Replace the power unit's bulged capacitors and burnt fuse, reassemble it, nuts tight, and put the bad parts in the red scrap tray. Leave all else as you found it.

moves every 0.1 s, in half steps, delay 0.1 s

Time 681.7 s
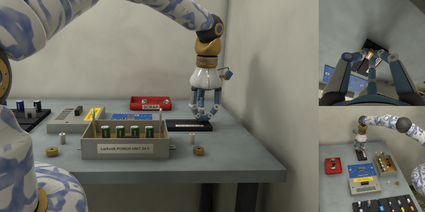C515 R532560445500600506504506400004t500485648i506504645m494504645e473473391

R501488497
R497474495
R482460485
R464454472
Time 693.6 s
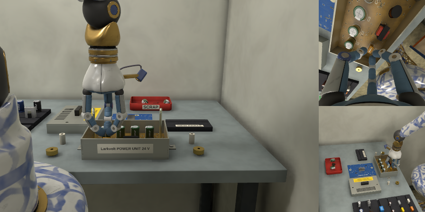C515 R470552395500600501503501400012t500478649i509506645m492506646e438432349

Rt500502499
Rt500502499
Rt500502499i499499500
Rt500502499
hold
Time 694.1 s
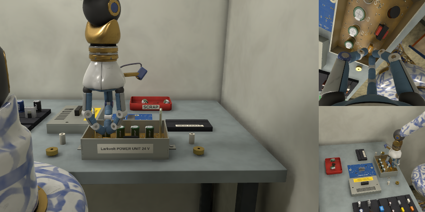C515 R470552395500600500503500400009t500482647i507505645m492505646e438432348

hold
R499500503500488500500t500505500i499499502m502498501
R500502504500476500500t500506500m503498501
R502502503500468500500t500506500i497498501m504497500
R502502503500462500500t500506500i496498500m504498500
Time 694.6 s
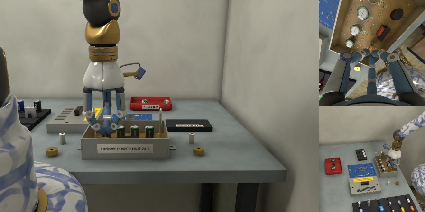C515 R470552396500600500512500401005t500486647i507504647m492504647e438432349

R503502505500460500500t500506500m504498499
R501502506500460500500t500506500
R501502506500464500500t500504498i493497496m507496496
R502502503501472502500t500505497i493496496
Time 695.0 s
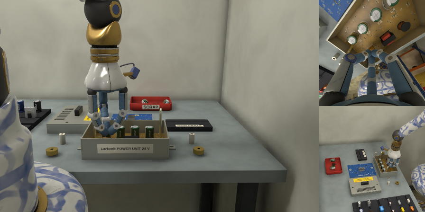C515 R471553397500600500540499408000t500491648i507504648m493504648e440432349

R501504502501484502500m507496496
R500504500i493496496
R500506500m507496496
R500508500
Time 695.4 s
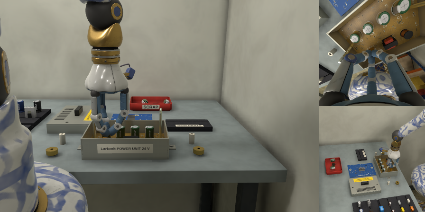C515 R471554397500600500552500415000t500492647i506503648m494503648e441432350

R496504497
R494502497
R495504498i494496496
R497508499
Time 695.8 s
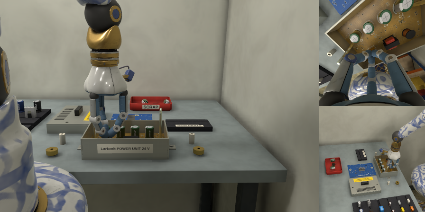C515 R470555397500600500552500415000t500492647i506503648m494503648e440432351

R500510500m506496496
R500512500
R501516502
R500516500t500514493i483490489m517490489
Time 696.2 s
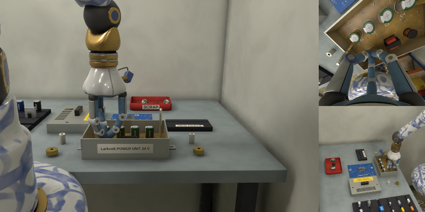C515 R470556397499600500552500415000t500492647i506503647m494503647e440433352

R500516500t500523486i473485478m528485478
R500518500t500527481i468482471m533482471
R500518500
Ri468482472
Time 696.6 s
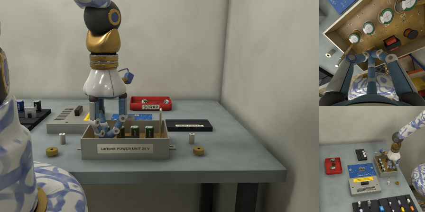C515 R470556397500600500552500415000t500493646i505502646m495502646e440433352

R500508500i467482471m534482471
R500502500
R499500498i468482471m532482471
Ri468482471
hold
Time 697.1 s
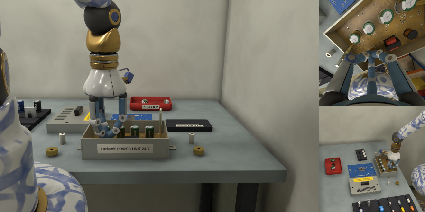C515 R470556397500600500552500415000t500493646i505502647m495502647e440433352

hold
R500496500t500522485i472484475m528485475
R500488500t500504494i490495490m510495490
R500480500t500483500i514508499m486508499
R500474504500498500500t500476500i523514500m477514500
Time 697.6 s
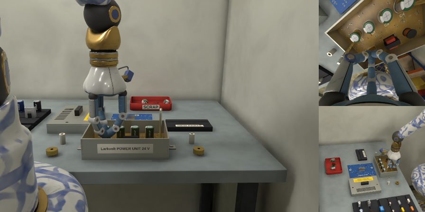C515 R470555397499600500552500415000t500491645i506502645m494502645e440432351

R505472520500486500500i521513502m479513502
R510472543500472500500
R516478569500460500500
R519488590500450500500
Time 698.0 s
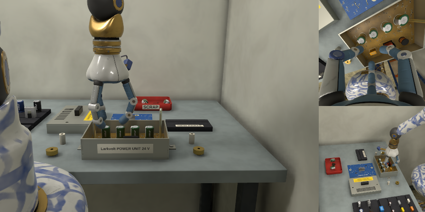C515 R471548403499600500564500423045t500469646i527515646m473515646e441432349

R520496601500446500500i500501500m500501500
R521502603502444499500t500501500
R523508602502444499500
R522512600502444499500
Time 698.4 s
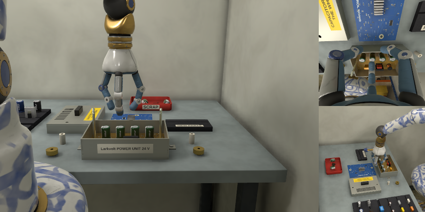C515 R476548425500600499590500456047t500469646i527516646m473516646e441439365

R521520598503444501500
R519528592503448501500
R515532567503458501500
R509532541502470499500
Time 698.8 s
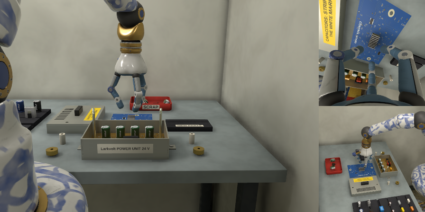C515 R480553446500600499600500494046t500469646i527516646m473516646e447451380

R504520516502484499500
hold
hold
hold
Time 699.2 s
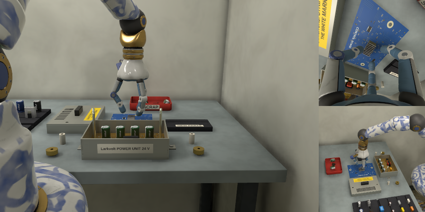C515 R481556449500600500600500505046t500469646i527516646m473516646e449456385

hold
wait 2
R500510500500502500500
R499520498
R499526498
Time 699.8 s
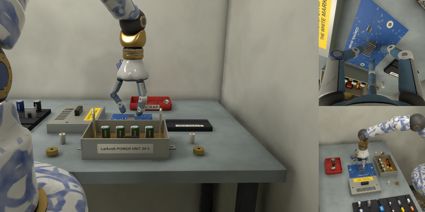C515 R481557449500600500600500504046t500469646i527516646m473516646e449456385

R499526498
R500522500
R500516500
hold
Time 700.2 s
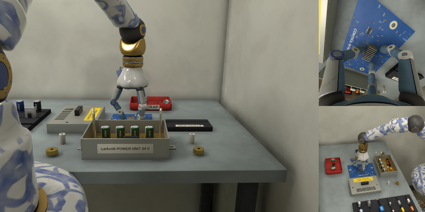C515 R481562449500600500600500504046t500469646i527516646m473516646e450458386

hold
hold
Rt500504500i496497500m504497500
Rt500510500i491494500m509495500
Rt500511500i490494500m510494500
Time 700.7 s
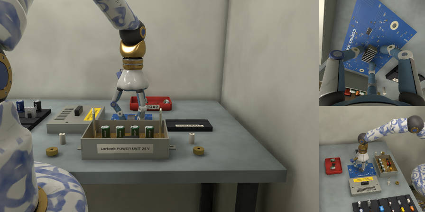C515 R481563449500600500600500504045t500470646i526516646m473515646e450459387

Rt500501500i498499499m502499499
Rt500502498i495497497m505497497
Rt500508496i490493494m510493494
Rt500512495i487492494m512492494
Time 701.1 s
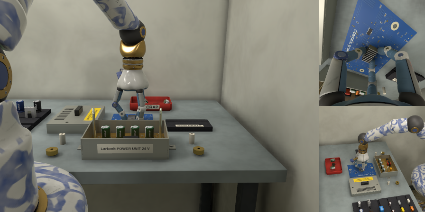C515 R481563449500600500600500504031t500476646i520512646m480512646e450459387

Ri491493495m509493495
Rt500514495i493492497m507492497
Rt500514494i495492497m505492497
Ri496491497m504491497
Ri496490497
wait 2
R500492500t500513495i497490497m503490497
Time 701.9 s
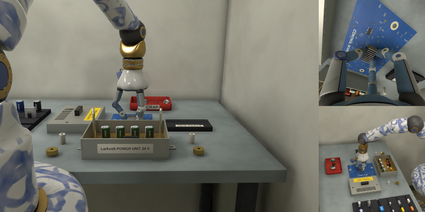C515 R481563449500600500600500504021t500477646i513510644m487510644e450459387

R500482500
R501458497
R501428493t500514494i498490497m502491498
R502408483500488500500
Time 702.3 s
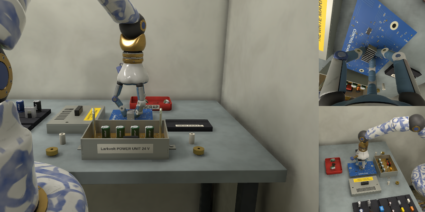C515 R481557449500600500600500504021t500476647i513509644m486509644e449457385

R506400469500466500500i491494495m509494495
R508406449498440501500
R513420429498416501500
R515440412498400501500i494492496m506493496
